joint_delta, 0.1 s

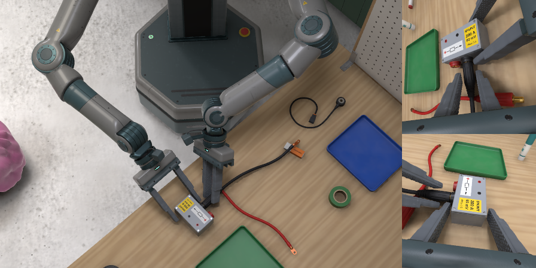R joints 73 32 -79 80 -115 35 12, 858 -78 20, 63 53 -57, 64 -77 0, 76. L joints 98 12 -114 82 -124 54 31, 830 -2 29, 67 -8 -74, -64 -56 -53, 29. Torso joints 572. Camera 1385 -50 1739, -40 2 -92, 5 100 -1

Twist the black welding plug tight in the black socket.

R504504502510498506506500 L515520525507566488462519
